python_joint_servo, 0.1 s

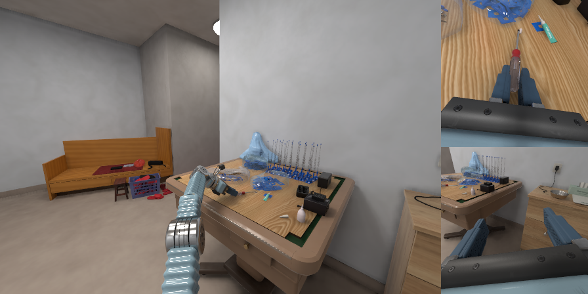R joints -18 -55 -11 133 20 27 116, 316 -255 170, 90 44 -7, 44 -86 27, 94. L joints 35 38 -12 33 46 74 108, 643 579 29, 78 -30 -55, -36 -93 0, 18. Torso joints 240. Camera 37 67 420, 69 70 -18, 71 -70 0
right.servo_j([-0.321, -0.964, -0.200, 2.330, 0.356, 0.470, 2.025])
right.gripper.move(0.094)
left.servo_j([0.611, 0.660, -0.201, 0.575, 0.795, 1.286, 1.893])
left.gripper.move(0.018)
torso.move(0.240)

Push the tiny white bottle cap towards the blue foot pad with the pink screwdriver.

left.gripper.move(0.000)
